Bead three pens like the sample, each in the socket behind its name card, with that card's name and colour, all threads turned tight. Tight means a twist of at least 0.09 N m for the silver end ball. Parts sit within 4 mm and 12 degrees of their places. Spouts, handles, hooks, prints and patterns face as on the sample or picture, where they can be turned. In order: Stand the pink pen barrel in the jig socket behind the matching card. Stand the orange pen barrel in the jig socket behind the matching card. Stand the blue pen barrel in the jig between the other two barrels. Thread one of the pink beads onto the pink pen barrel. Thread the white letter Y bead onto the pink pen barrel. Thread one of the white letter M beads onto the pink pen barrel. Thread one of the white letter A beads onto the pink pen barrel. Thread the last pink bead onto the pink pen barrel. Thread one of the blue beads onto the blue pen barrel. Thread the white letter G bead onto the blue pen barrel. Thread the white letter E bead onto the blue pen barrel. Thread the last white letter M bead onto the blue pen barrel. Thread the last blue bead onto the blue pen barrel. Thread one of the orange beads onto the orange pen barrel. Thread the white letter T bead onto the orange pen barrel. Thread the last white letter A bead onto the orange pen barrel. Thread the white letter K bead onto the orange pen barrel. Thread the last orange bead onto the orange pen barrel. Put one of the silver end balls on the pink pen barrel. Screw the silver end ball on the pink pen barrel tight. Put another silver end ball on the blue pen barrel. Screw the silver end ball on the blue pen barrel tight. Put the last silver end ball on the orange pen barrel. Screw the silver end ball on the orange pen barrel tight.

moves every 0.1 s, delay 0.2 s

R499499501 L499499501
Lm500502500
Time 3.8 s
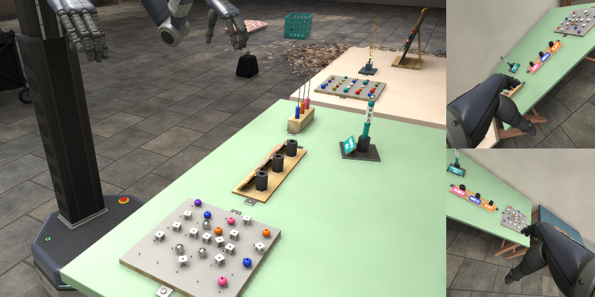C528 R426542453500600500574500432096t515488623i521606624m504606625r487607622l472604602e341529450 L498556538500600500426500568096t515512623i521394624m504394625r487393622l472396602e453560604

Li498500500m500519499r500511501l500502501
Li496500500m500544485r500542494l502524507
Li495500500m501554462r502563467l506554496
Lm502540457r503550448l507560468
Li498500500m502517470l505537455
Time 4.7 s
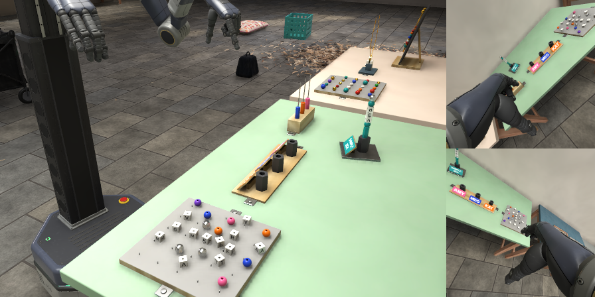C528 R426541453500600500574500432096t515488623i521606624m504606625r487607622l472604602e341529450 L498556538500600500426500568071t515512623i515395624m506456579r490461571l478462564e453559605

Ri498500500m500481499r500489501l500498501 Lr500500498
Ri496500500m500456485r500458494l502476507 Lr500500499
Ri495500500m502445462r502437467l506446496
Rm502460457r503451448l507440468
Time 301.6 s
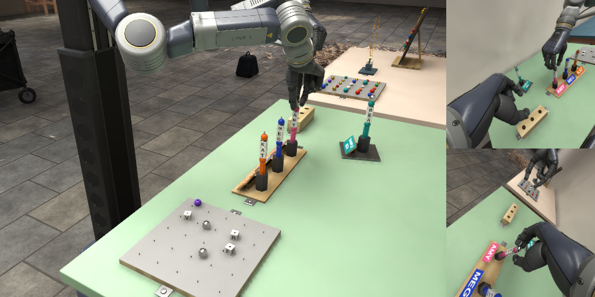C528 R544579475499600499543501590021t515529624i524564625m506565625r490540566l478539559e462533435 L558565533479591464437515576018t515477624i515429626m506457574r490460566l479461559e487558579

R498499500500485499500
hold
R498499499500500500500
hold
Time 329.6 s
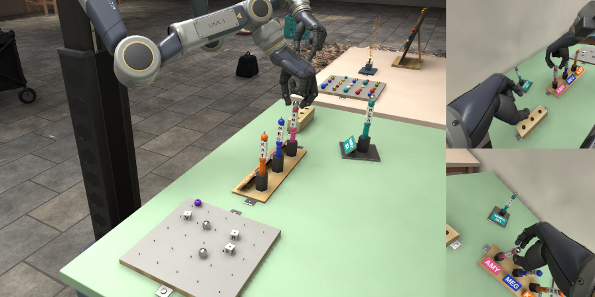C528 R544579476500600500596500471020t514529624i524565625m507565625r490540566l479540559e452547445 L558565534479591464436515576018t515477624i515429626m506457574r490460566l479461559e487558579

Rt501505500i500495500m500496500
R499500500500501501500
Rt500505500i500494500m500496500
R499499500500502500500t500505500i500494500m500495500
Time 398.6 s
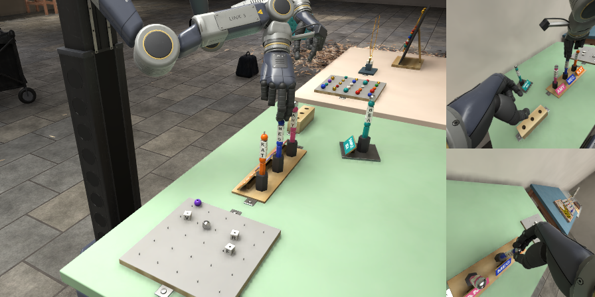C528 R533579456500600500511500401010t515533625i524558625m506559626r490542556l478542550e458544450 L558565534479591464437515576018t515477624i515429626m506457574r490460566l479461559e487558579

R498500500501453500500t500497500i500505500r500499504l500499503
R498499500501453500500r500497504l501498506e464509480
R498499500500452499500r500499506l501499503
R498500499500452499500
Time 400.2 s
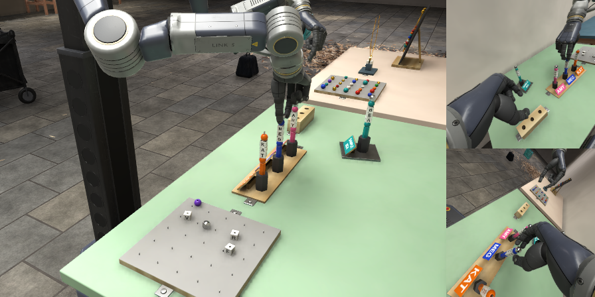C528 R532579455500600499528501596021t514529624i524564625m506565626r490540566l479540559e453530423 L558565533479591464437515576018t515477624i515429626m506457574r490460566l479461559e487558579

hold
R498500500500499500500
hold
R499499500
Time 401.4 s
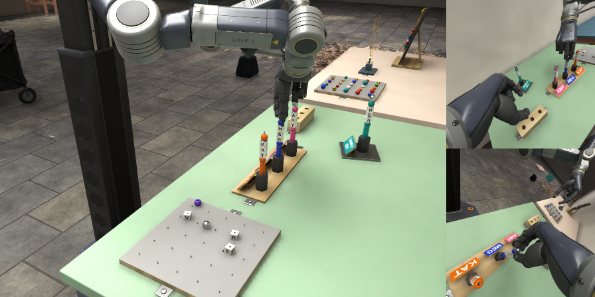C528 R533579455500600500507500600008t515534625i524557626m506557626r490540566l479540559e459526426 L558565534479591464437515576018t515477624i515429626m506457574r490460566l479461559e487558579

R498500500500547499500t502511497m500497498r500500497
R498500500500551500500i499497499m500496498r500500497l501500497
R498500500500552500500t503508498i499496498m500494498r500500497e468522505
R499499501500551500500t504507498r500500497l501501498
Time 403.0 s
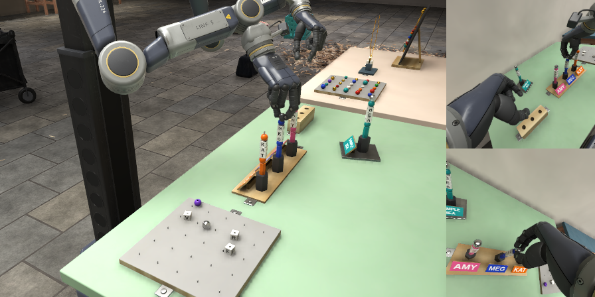C528 R532579456500600500565500424006t515536624i524557625m506557625r490542556l478542551e446548441 L558565534479591464437515576018t515477624i515429626m506457574r490460566l479461559e487558579

R498500500499501500500t504512496i499494498m500494497
R498500500500503500500t504516495i499493498m499492496r500501500l501500500
R499500500500503500500t504515495r500501499
R499499499500503500500t504515495i498492497m500492496r500501498l500501499
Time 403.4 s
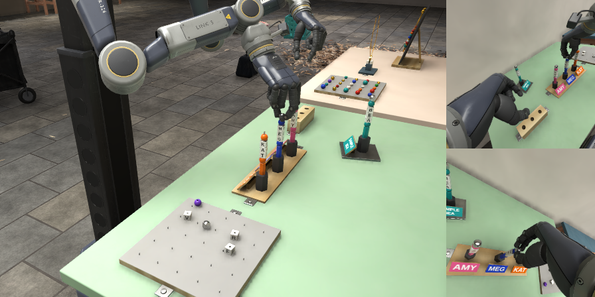C528 R532579456500600500564500423006t515536624i524557625m506557625r490542558l479541553e447548441 L558565534479591464437515576018t515477624i515429626m506457574r490460566l479461559e487558579

R499499499500503500500
R499499499500503500500l500500499
R499499500500506500500
R499499500500511500500
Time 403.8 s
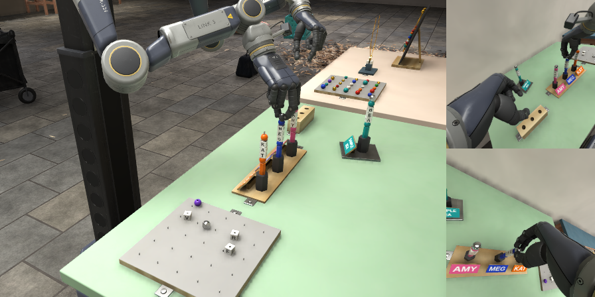C528 R532579456500600500560500420005t515537624i524557625m507557625r490543556l478542551e448548442 L558565534479591464437515576018t515477624i515429626m506457574r490460566l479461559e487558579

R499499500500513500500
R499499500500513500500
R499499499500513500500
R499499499500514500500t506517493m499490495
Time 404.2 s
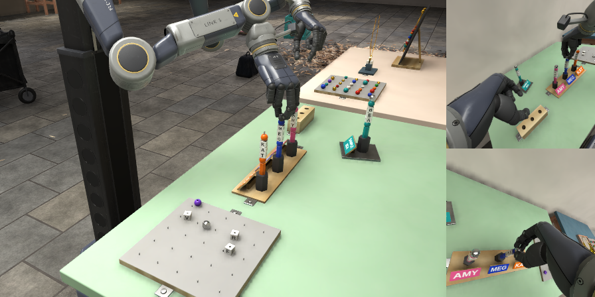C528 R533579456500600500548500412005t514537624i524556625m507557625r490543556l478542551e451547444 L558565534479591464437515576018t515477624i515429626m506457574r490460566l479461559e487558579

R499499499500514500500t507520492i498492497m499489495
R499499499500513500500t507522491i498491497m498488494
R499499499500513500500t508522491
R499499499500514500500m499488494e512493505
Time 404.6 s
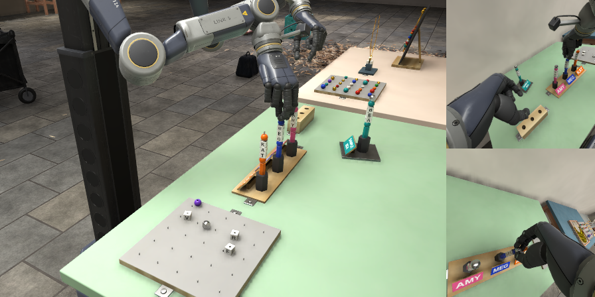C528 R533579456500600500529500404004t513537624i524555625m507557625r490543556l478542551e455545447 L558565534479591464437515576018t515477624i515429626m506457574r490460566l479461559e487558579

R499499499500514500500
R499499499500513500500
R499499499500513500500
R499499499500513500500t512522491
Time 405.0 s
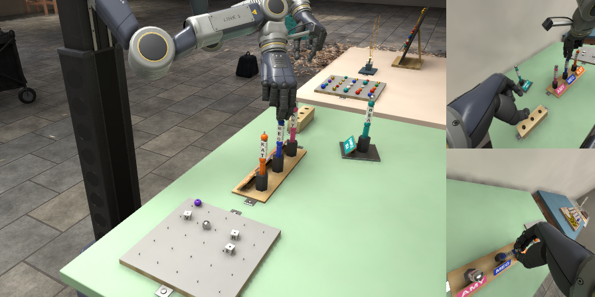C528 R533579456500600500509500400003t511537624i524554625m506557625r490543556l478542551e460543450 L558565534479591464436515576018t515477624i515429626m506457574r490460566l479461559e487558579

R499499499500514500500
R499499499500513500500
R499499499500508499500
hold
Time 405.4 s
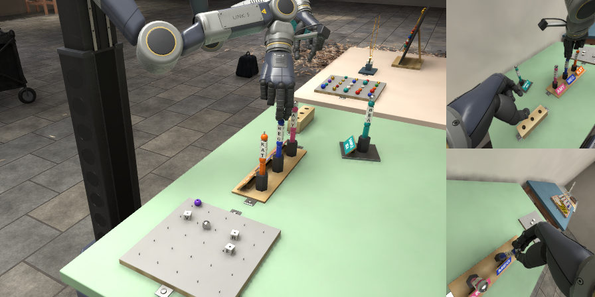C528 R533579456500600500488500401004t515537624i524556625m506556625r490543556l478542551e465540454 L558565534479591464437515576018t515477624i515429626m506457574r490460566l479461559e487558579

R499499499500501500500i497489496
hold
Rt506521492
Rt505517493i498491496m500492496
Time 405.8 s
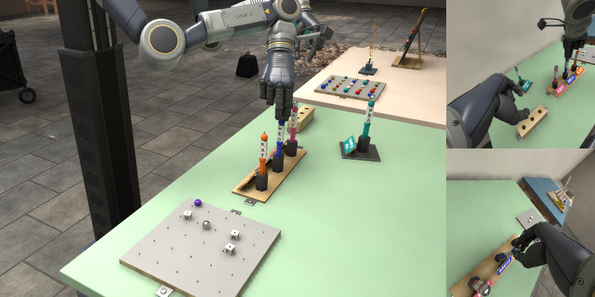C528 R533579456500600500485500401004t516537624i524556625m506555624r490543556l478542551e465540455 L558565534479591464437515576018t515477624i515429626m506457574r490460566l479461559e487558579

Rt502507498i499497499m500497499
Rt500499500i500501500m500501500
Rt500498500i500502500m500502500
R499500500t501498500i500503500m500503500
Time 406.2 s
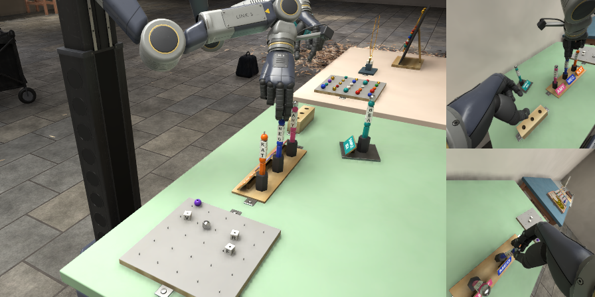C528 R533579456500600500485500401005t515536624i524557625m506556625r490543556l478542551e465540455 L558565534479591464437515576018t515477624i515429626m506457574r490460566l479461559e487558579

Rt501497500i500504500m500504500
Rt500495500i500507500m500507500r500500503l500499501
Rm500505500r500499504l501498505
Ri500503500r500496505l500499504
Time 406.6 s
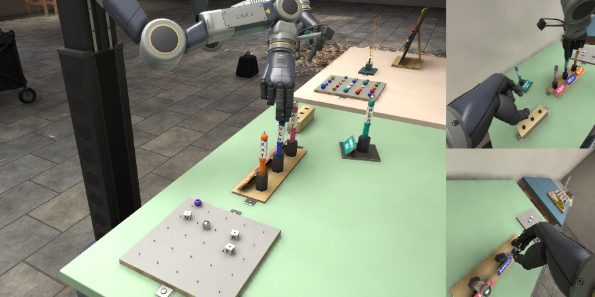C528 R533579456500600500485500401013t516533624i524561625m506560625r490543556l478542551e465540455 L558565534479591464437515576018t515477624i515429626m506457574r490460566l479461559e487558579

Rr500498505l500499503
Rr500501504l500500502
Rr500501503
Rr500500502l501500502
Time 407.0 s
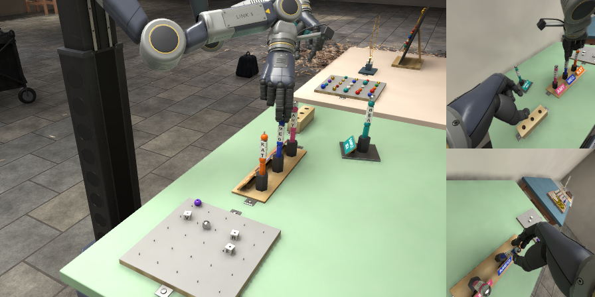C528 R533579456500600500485500401020t515529624i524565625m506564625r490540562l478540556e465540455 L558565534479591464437515576018t515477624i515429626m506457574r490460566l479461559e487558579

Ri499500500
Rr500499501l500500502
R498499500500499500500
R498499500500489500500r500500501
R498499499500477500500
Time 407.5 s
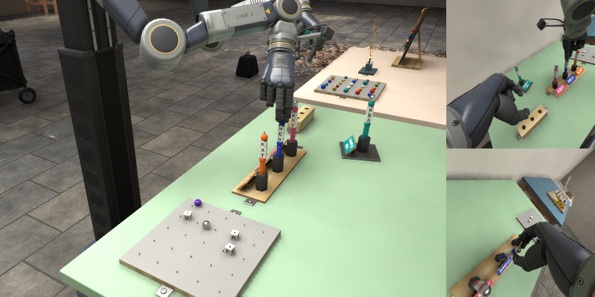C528 R533579456500600500485500401020t515529624i523565625m506564625r490540565l478540558e465540455 L558565534479591464437515576018t515477624i515429626m506457574r490460566l479461559e487558579

R498500499500465500500l501499501e476512478
R498500499500457500500
R498500500500453500500
R498499500500452499500e463513477
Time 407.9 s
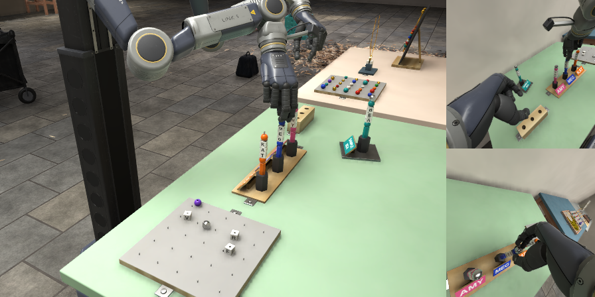C528 R533579456500600500525500403020t515529624i523565625m506564625r490540566l479539559e459543449 L558565534479591464437515576018t515477624i515429626m506457574r490460566l479461559e487558579

R498499500500452500500
R498500500500453500500
R498500499500453500500e472500480
R498499499500452500500
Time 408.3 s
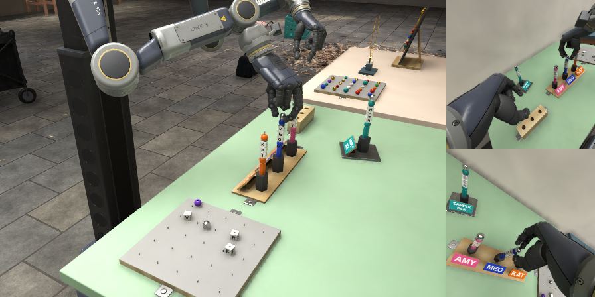C528 R533579456499600500582500443020t515529624i523565625m506564625r490540566l479539560e444549439 L558565534479591464437515576018t515477624i515429626m506457574r490460566l479461559e487558579

R498499499500452500500
R499500499501452500500
R499500498501452500500
R499499498500452500500
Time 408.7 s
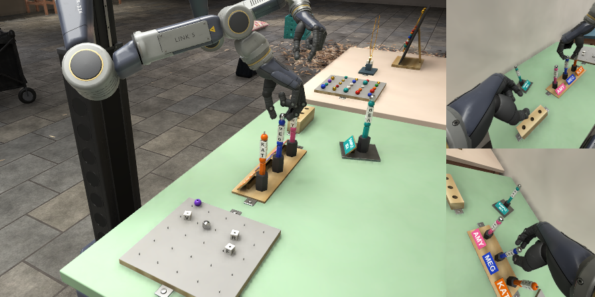C528 R532579456500600499599500511020t515529624i523565625m506564625r490540566l479539560e435547430 L558565534479591464437515576018t515477624i515429626m506457574r490460566l479461559e487558579

R499499498500453500500
R500499499501452500500
R500499500501452500500
R500498501500453500500
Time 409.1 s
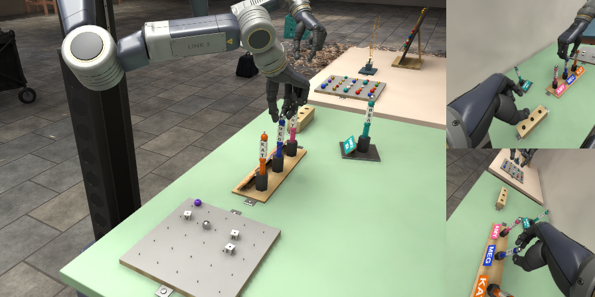C528 R532579455500600499568501573020t515529624i523565625m506564625r490540566l479539560e440538422 L558565533479591464437515576018t515477624i515429626m506457574r490460566l479461559e487558579

R499498501500459500500
R499498501500468500500
R498499500500481500500
R498499500
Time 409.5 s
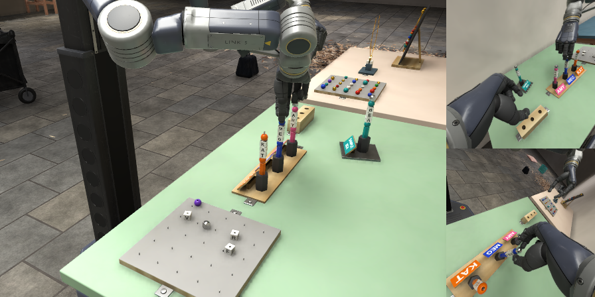C528 R533579455500600500506500600020t515529624i523565625m506564625r490540566l479539560e459526425 L559565534479591464437515576018t515477624i515429626m506457574r490460566l479461559e487558579

hold
hold
R499500500500501500500t500503500i500497500m500498500e501497498
R499500500500502500500t500504500i500495500m500496500
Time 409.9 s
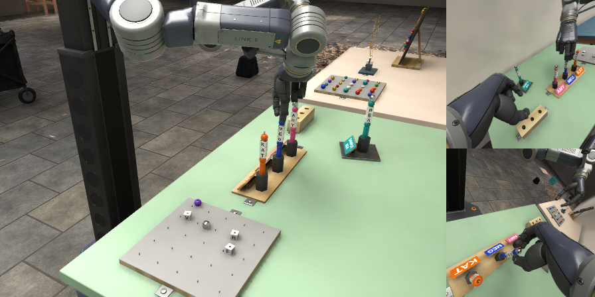C528 R532579455500600500499500600020t515529624i523565625m506564625r490540566l479539560e461525426 L558564534479591464437515576018t515477624i515429626m506457574r490460566l479461559e487558579

R499499499500503500500t500504500i500495500
R498499500500505499500t500504500i500495500m500496500
R498500500500514499500t499504500i500495500m500496500
R498500500500526500500i500495500m500496500
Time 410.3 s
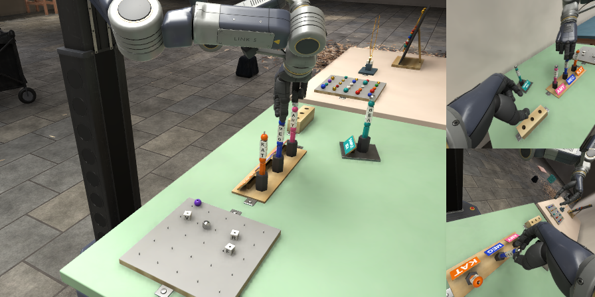C528 R533579455500600500503500600012t516533624i523560625m506561625r490540566l479539560e460525425 L558565534479591464436515576018t515477624i515429626m506457574r490460566l479461559e487558579

R498500499500539500500t500499500i500494500m500501500
R498500499500547500500t501502499i500499499m500499499e460523493
R498500500500550500500t502507498i500498498m500497498r500500499l500500499
R499500500500550500500t501510497i499497498m500494498r500500497l500500497
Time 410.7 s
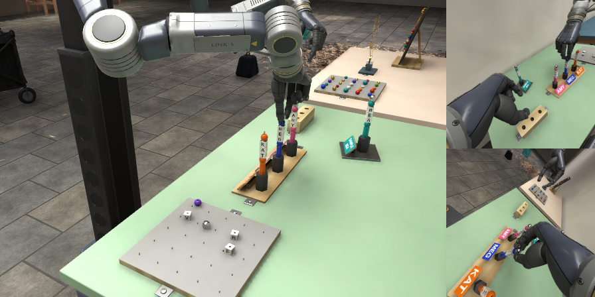C528 R532579455500600499554501584008t515534624i524555626m506560625r490540566l479539560e445534421 L558564534479591464437515576018t515477624i515429626m506457574r490460566l479461559e487558579

R499499500500550499500t501508498l501500497
R499499500500549499500t502504499i499499500m500495498r500500497
R500499500500550500500m500494498r500500497l501500497
R500499499500552500500t503505499r500500497
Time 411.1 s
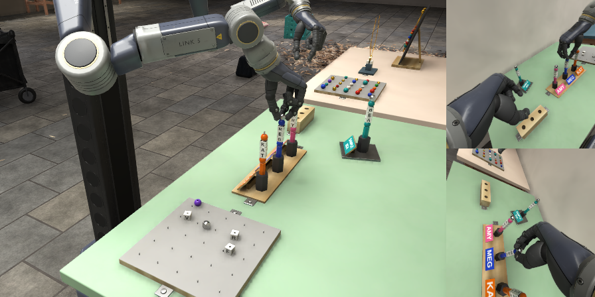C528 R532579456500600500594500534006t513536624i523553625m507561626r490540564l479539557e436541423 L558565534479591464437515576018t515477624i515429626m506457574r490460566l479461559e487558579

R500500498500553500500r500500497e516510523
R500500498499552500500t503505499i501502501m499493497r500501498l500501499
R499499498499545500500
R499499499499536499500
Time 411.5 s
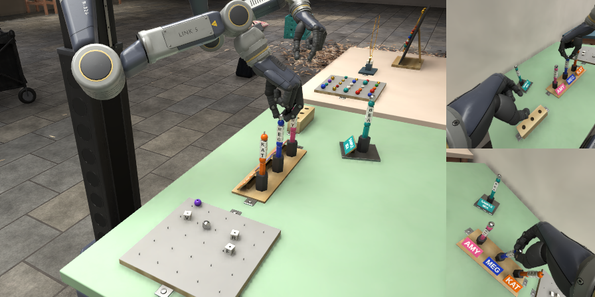C528 R532579456500600501592501460005t514536624i523552624m507561626r491540560l479539554e437548433 L558565534479591464436515576018t515477624i515429626m506457574r490460566l479461559e487558579

R499499499499522500500r499501499l500501499
R498499499500509500500
hold
Rt503507498i499500500m499492497r500501499
